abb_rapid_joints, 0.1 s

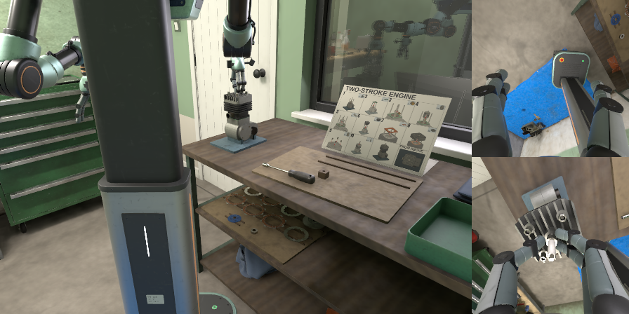R joints 38 -3 61 -2 -97 156, 638 -224 253, 1 0 -100, -90 -43 -1, 14, tips 0 -16 144, 12 15 146, -12 15 146. L joints -30 11 135 11 -103 98, 277 251 240, 0 0 -100, 0 -100 0, 126, tips 0 75 145, 12 -74 147, -12 -74 147. Torso joints 943. Base. Camera -784 -250 540, 92 3 -40, 2 -100 -2
T_ROB_R: MoveAbsJ [38.2,-2.6,60.5,-2.4,-96.8,156.0], vmax, fine, tool0;
T_ROB_R: g_MoveTo 14.3;
T_ROB_R: Set_thumb [0.0,-16.2,144.4];
T_ROB_R: Set_index [11.5,15.5,146.0];
T_ROB_R: Set_middle [-11.5,15.0,146.1];
T_ROB_L: MoveAbsJ [-29.7,11.5,134.8,10.8,-103.2,98.4], vmax, fine, tool0;
T_ROB_L: g_MoveTo 126.1;
T_ROB_L: Set_thumb [0.0,75.1,145.5];
T_ROB_L: Set_index [11.5,-74.1,146.5];
T_ROB_L: Set_middle [-11.5,-74.1,146.5];
Set_torso [942.5];
Set_base [0.0,0.0,0.0];

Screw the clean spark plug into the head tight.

T_ROB_R: MoveAbsJ [37.8,-2.6,61.1,-2.2,-96.9,128.7], vmax, fine, tool0;
T_ROB_R: g_MoveTo 17.2;
T_ROB_R: Set_thumb [0.0,-18.2,145.4];
T_ROB_R: Set_index [11.5,16.2,146.3];
T_ROB_R: Set_middle [-11.5,16.9,147.0];
T_ROB_L: MoveAbsJ [-29.8,11.5,134.9,10.8,-103.2,98.3], vmax, fine, tool0;
